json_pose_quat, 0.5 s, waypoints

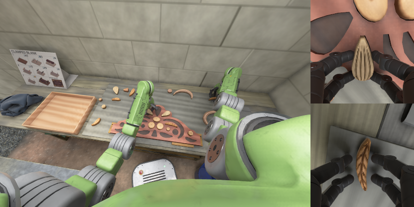R 510 -606 34, 0 0 -100, -100 5 0, 28, tips 18 -22 147, 18 22 147, -18 22 147, -18 -22 147. L 496 -48 48, 1 0 -100, -58 82 0, 23, tips 19 20 146, 18 -19 146, -18 -18 146, -18 20 146. Base. Camera 103 -18 724, 55 -12 -83, -21 -98 0
{"right": {"position": [0.510, -0.606, 0.034], "rotation": [0.003, -0.690, 0.723, 0.000], "gripper": 0.028, "thumb": [0.018, -0.022, 0.147], "index": [0.018, 0.022, 0.147], "middle": [-0.018, 0.022, 0.147], "ring": [-0.018, -0.022, 0.147]}, "left": {"position": [0.496, -0.048, 0.048], "rotation": [0.003, -0.303, 0.953, -0.001], "gripper": 0.023, "thumb": [0.019, 0.020, 0.146], "index": [0.018, -0.019, 0.146], "middle": [-0.018, -0.018, 0.146], "ring": [-0.018, 0.020, 0.146]}, "base": [0.000, 0.000, 0.000]}

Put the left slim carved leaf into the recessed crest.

{"right": {"position": [0.510, -0.607, 0.032], "rotation": [0.003, -0.691, 0.723, -0.001], "gripper": 0.002, "thumb": [0.018, -0.013, 0.147], "index": [0.018, 0.014, 0.147], "middle": [-0.018, 0.015, 0.147], "ring": [-0.018, -0.015, 0.147]}, "left": {"position": [0.496, -0.048, 0.046], "gripper": 0.025, "thumb": [0.019, 0.021, 0.146], "index": [0.018, -0.021, 0.146], "middle": [-0.018, -0.020, 0.146], "ring": [-0.018, 0.022, 0.146]}}
